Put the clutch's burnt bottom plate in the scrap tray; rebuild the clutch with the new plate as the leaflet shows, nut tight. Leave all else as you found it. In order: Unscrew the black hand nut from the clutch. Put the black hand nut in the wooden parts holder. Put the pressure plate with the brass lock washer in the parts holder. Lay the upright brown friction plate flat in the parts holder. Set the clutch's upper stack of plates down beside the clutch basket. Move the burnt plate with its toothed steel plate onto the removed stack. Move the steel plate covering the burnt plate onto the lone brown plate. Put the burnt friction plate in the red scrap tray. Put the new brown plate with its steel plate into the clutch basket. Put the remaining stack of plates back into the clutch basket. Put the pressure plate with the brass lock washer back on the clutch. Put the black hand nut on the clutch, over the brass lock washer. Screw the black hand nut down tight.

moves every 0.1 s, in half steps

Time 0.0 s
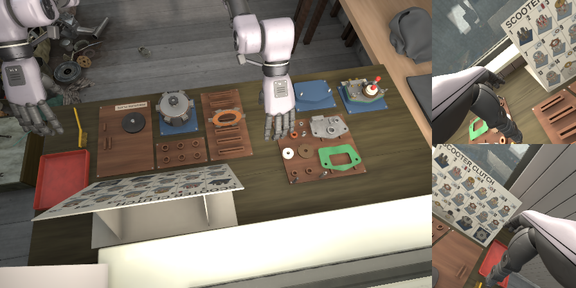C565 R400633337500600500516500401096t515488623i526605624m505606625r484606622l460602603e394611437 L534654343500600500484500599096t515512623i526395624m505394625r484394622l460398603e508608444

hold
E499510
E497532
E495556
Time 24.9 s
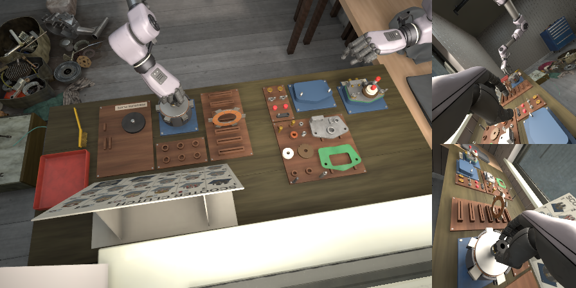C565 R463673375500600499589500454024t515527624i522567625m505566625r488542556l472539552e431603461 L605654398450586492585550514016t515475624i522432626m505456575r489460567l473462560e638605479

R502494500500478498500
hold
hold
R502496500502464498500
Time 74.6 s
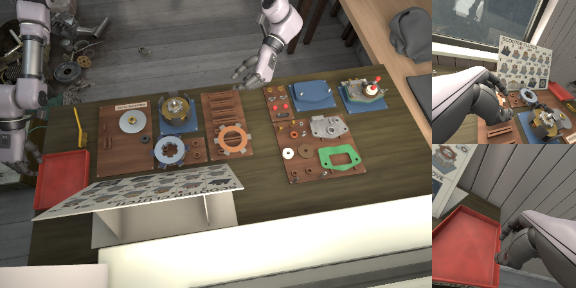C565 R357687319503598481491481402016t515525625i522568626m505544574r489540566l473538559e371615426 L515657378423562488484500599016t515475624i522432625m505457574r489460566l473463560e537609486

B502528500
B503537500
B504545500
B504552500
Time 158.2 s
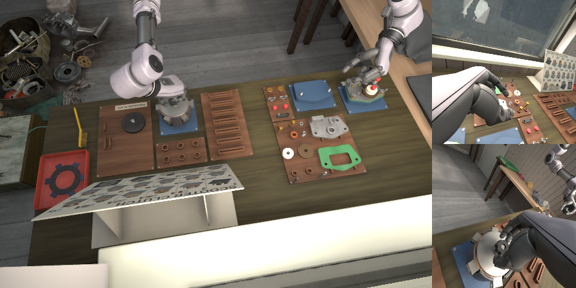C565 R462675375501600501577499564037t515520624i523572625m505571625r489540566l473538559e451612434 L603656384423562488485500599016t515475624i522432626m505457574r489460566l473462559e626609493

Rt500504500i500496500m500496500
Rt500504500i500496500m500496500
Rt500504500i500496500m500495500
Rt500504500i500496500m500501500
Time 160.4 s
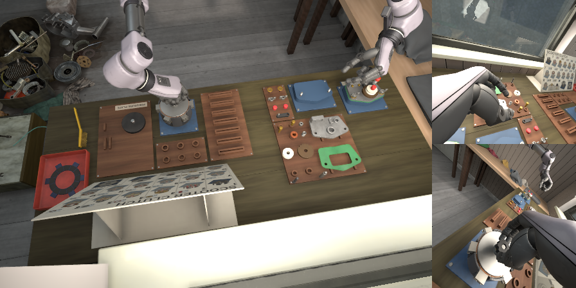C565 R462676375501600501597499525023t512528624i522565625m505567625r488542556l472540551e441609442 L603656384423562488485500599016t515475624i522432626m505457574r489460566l473462559e626609493

R502500500498552498500
R502500500498554500500
R502500500500554500500
R502500498500554500500
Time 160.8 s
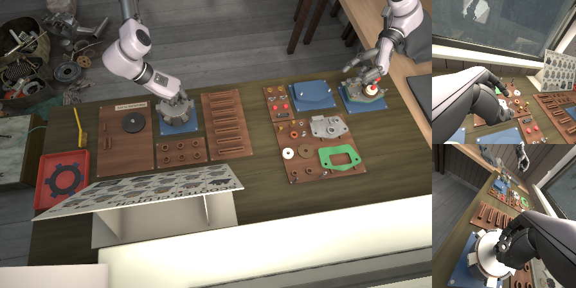C565 R463676375501600500599499485023t512528624i522565625m505566625r488543556l472540551e434606451 L603657384423562488485500599016t515475624i522432626m505457574r489460566l473462559e626609493

R502500498498554500500t511538483
R502500498498546500500
R500500498500532500500
R500498498500524500500
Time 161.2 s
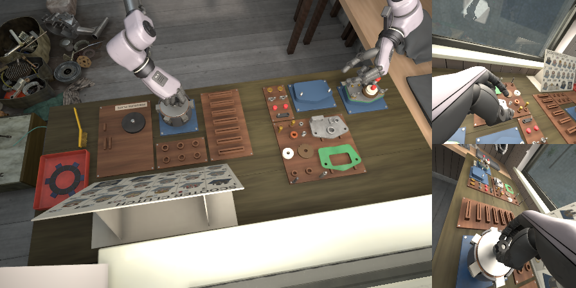C565 R463676375501600500590499457023t513527624i522565625m505566625r488543556l472540551e433604459 L603657384423562488485500599016t515475624i522432626m505457574r489460566l473462559e626609493

R500498500500520500500
R500500500498518500500
R500500498498518500500t511539482i498481493
R500498498500520500500
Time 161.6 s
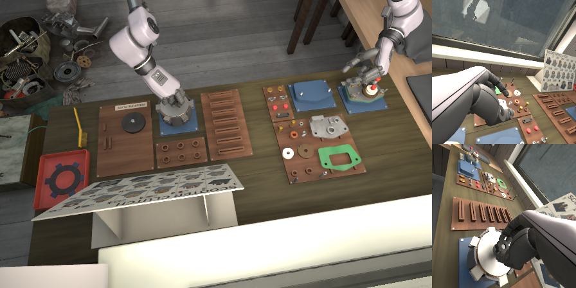C565 R463676375501600499584498446023t513528624i522565625m505566625r488543556l472540551e433604463 L603657384423562488485500599016t515475624i522432626m505457574r489460566l473462559e626609493

R500498498500520500500
R500500500500518500500
R500500500500520500500
R500500498500520500500
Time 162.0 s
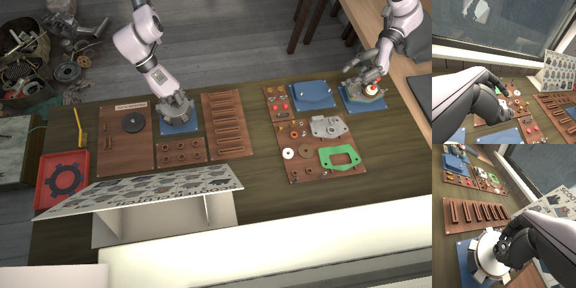C565 R463676375501600499576498435023t513527624i522565625m505566625r488543556l472540551e434604466 L603656384423562488485500599016t515475624i522432626m505457574r489460566l473462559e626609493

R500500498500520500500t512539482
R500500500500520500500
R500500500500520500500
R500500498500520500500
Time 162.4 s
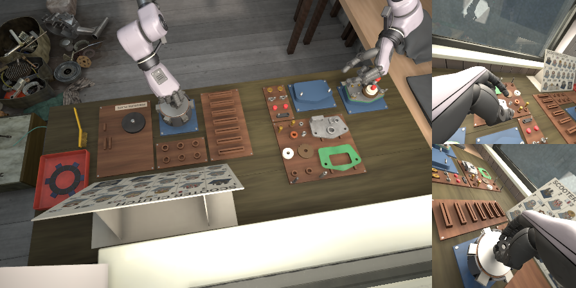C565 R463676375502600499566498425020t519530624i522564625m505566625r488543556l472540551e437605469 L603657384423562488485500599016t515475624i522432626m505457574r489460566l473462559e626609493

R500500498500518502500
R498498498500518502500t504535483m500481491
R496498497500520500500
R496500497500526500500
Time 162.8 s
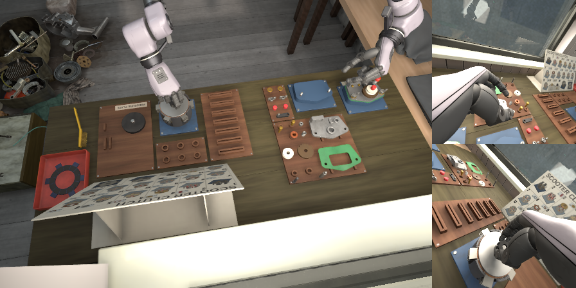C565 R464676375502600499556499417020t519530624i522563625m505567625r488543556l472540551e440606472 L603656384423562488485500599016t515475624i522432626m505457574r489460566l473462559e626609493

R497500495500540502500t504535483
R497498495500544502500
R494498497498532502500
R495500495498524502500
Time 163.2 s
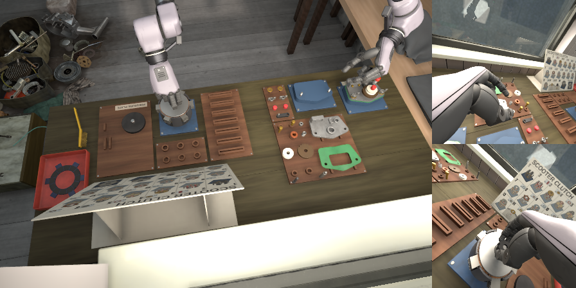C565 R464676375501600498533498406020t517530624i522562624m505567625r488543556l472540551e448609476 L603656384423563488485500599016t515475624i522432626m505457574r489460566l473462559e626609493

R493500495500520502500
R493498495500520502500
R492498497500520502500
R492500497500520502500
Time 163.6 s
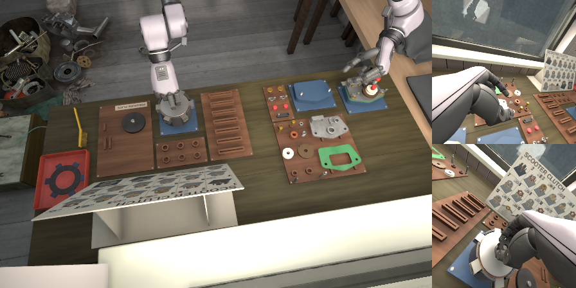C565 R464676375501600498520498402020t515530623i522562624m505567625r488543556l472540551e453610478 L603656384423563488485500599016t515475624i522432626m505457574r489460566l473462559e626609493

R493500495500520502500
R496498499500498500500
Ri499486494m500479490
hold
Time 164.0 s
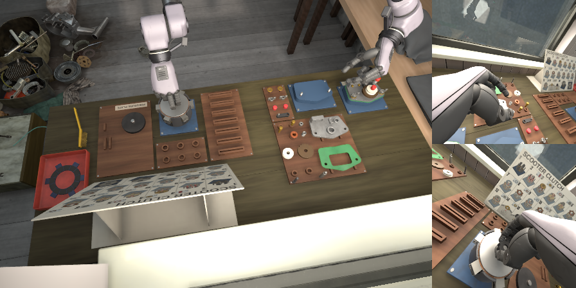C565 R465676375501600498520498402020t515530623i522561624m505567625r488543556l472540551e454610478 L603656384423562488485500599016t515475624i522432626m505457574r489460566l473462559e626609493

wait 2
Rt506529489i499488496m500483493
R494496499t502512497i500496499m500493498
R494494499t500499500i500501500m500500501
R494492499500500502500m500501500
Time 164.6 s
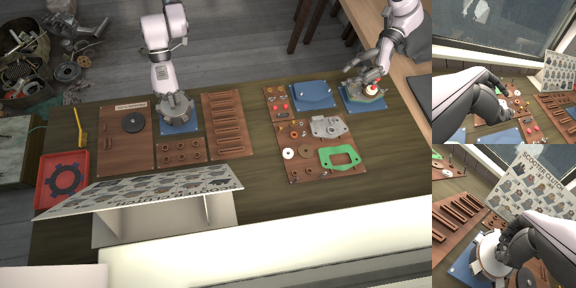C565 R464675375501600498519498402024t515527624i522563625m505569626r488543556l472540551e454610478 L603656384423562488485500599016t515475624i522432626m505457574r489460566l473462559e626609493

R492478497500494502500
R486464496502490502500t500500499i500500499m500500499
R469456493502492502500t500498500i500501500m500502500
R453456493t500493500i501508501m500506500r500498504l500499503
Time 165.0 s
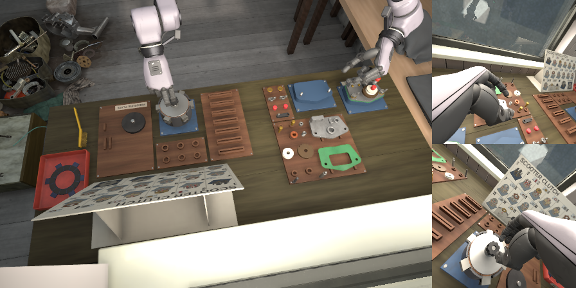C565 R460667374500600499524499403026t515526623i522564624m505570625r488543556l472540551e445607477 L603656384423562488485500599016t515475624i522432626m505457574r489460566l473462559e626609493

R433458490502504500500t500490501i501511501m500509500r500497506l500499504
R419458488502510500500i501510501r500498508l500499504
R421464488502512500500m500503500l500499505
R431468490502510500500i500503500r500500504
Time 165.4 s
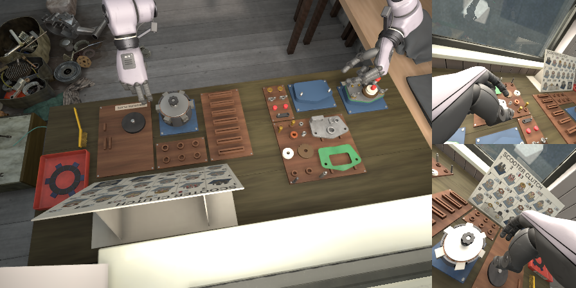C565 R443659371500600500518500402044t515517624i523575626m505578625r489540564l473538557e422592472 L603657384423562488485500599016t515475624i522432626m505457574r489460566l473462559e626609493

R451478493500506500500m500499500l500499503
R469486493500504500500
R486494498r500500501
Rl500500501
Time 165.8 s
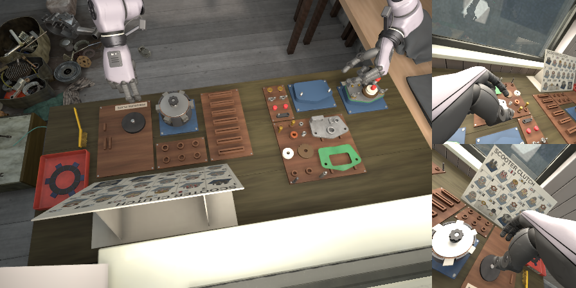C565 R437656370500600500515500401045t515517624i523576625m505577625r489540566l473538559e411581468 L603656384423562488485500599016t515475624i522432626m505457574r489460566l473462559e626609493

hold
hold
hold
hold
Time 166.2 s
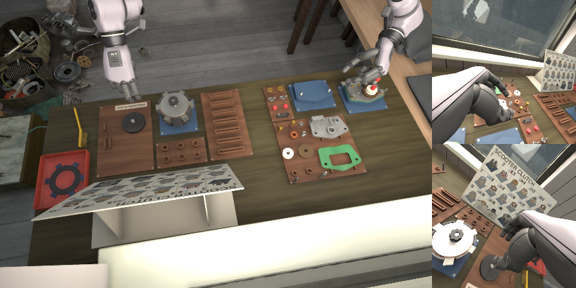C565 R437656371500600500515500401045t515517624i523576625m505577625r489540566l473538560e411581468 L603656384423562488485500599016t515475624i522432626m505457574r489460566l473462559e626609493

hold
hold
hold
hold
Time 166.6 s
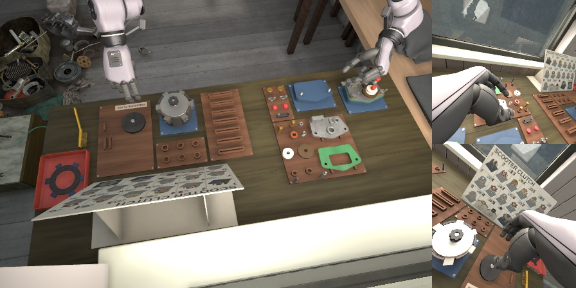C565 R437656371500600500515500401045t515517624i523576625m505577625r489540566l473538560e411581468 L603657384423562488485500599016t515475624i522432626m505457574r489460566l473462559e626609493

done
